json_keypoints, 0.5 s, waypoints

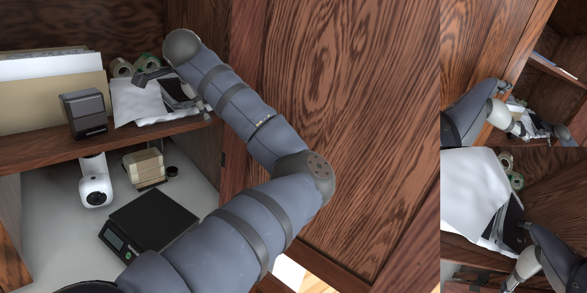R 528 -577 1247, 0 -43 -90, 96 -26 12, 96, tips 13 -31 114, 25 131 110, 4 140 114, -16 134 108, -34 118 91. L 385 -93 1550, 26 -92 -30, -94 -16 -31, 96, tips 15 12 123, 21 -106 124, 4 -106 125, -13 -107 122, -28 -104 102. Camera -53 -258 1547, 70 -47 -54, -52 -85 5
{"right": {"points": [527.6, -525.9, 1355.5, 472.2, -561.9, 1239.7, 583.3, -592.1, 1254.1], "thumb": [13.2, -31.0, 113.7], "index": [25.2, 130.8, 109.7], "middle": [3.6, 139.7, 113.8], "ring": [-15.7, 133.6, 107.9], "little": [-34.4, 117.6, 91.3]}, "left": {"points": [354.0, 17.0, 1586.9, 331.1, -102.3, 1532.3, 439.6, -83.5, 1568.6], "thumb": [15.0, 12.0, 123.1], "index": [21.1, -105.6, 124.2], "middle": [4.0, -106.2, 125.3], "ring": [-12.6, -106.9, 121.5], "little": [-28.2, -104.4, 102.2]}}

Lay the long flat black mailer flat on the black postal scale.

{"right": {"points": [501.0, -523.2, 1351.7, 443.7, -558.2, 1236.6, 554.6, -589.8, 1249.4], "thumb": [13.2, -31.1, 113.6], "index": [25.6, 130.8, 110.1], "middle": [3.7, 139.5, 113.9], "ring": [-16.2, 133.2, 108.7], "little": [-34.5, 117.1, 91.6]}, "left": {"points": [354.6, 16.2, 1586.8, 331.6, -103.2, 1532.1, 440.2, -84.3, 1568.3]}}
